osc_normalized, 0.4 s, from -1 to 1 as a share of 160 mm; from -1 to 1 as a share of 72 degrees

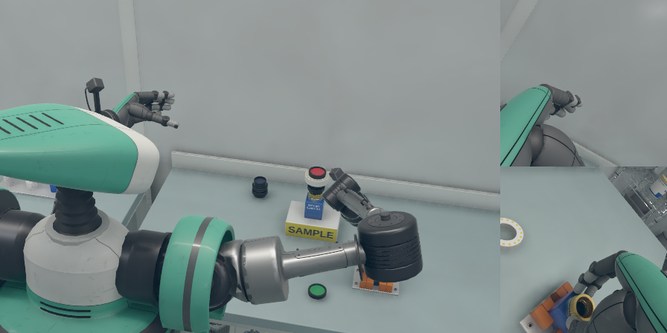R 456 -493 82, 0 -1 -100, 36 -93 1, 30, tips 16 25 124, 24 69 126, 6 72 126, -10 43 56, -22 42 51. L 483 -12 374, 37 -91 -20, -92 -38 0, 96, tips 15 12 123, 21 -106 124, 4 -106 125, -13 -107 122, -28 -104 102. Base. Camera -754 -450 1126, 81 17 -57, 21 -98 1

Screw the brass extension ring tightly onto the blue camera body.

[-0.007, -0.003, -0.008, 0.000, 0.006, 0.372, 0.12, -0.004, -0.032, 0.001, 0.000, 0.039, -0.003, 0.000, 0.032, -0.001, 0.001, -0.010, 0.016, -0.003, -0.006, 0.021, 0.000, 0.000, 0.000, 0.000, 0.000, 0.000, -1.00, 0.000, 0.000, 0.000, 0.000, 0.000, 0.000, 0.000, 0.000, 0.000, 0.000, 0.000, 0.000, 0.000, 0.000, 0.000, 0.000, 0.000, 0.000]
